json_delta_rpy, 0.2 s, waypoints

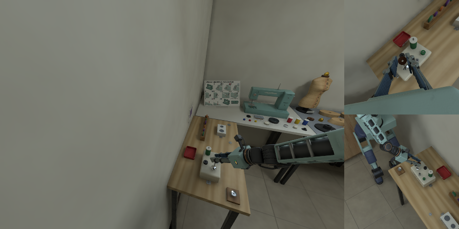R 526 90 148, 38 60 -70, 84 -55 -1, 29. Camera 5 163 704, 81 28 -52, 32 -95 0

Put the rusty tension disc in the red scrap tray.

{"arm": {"position": {"x": 24.2, "y": 31.6, "z": 15.0}, "rotation": {"roll": -4.6, "pitch": 2.7, "yaw": 1.4}, "grip": 0.17}}
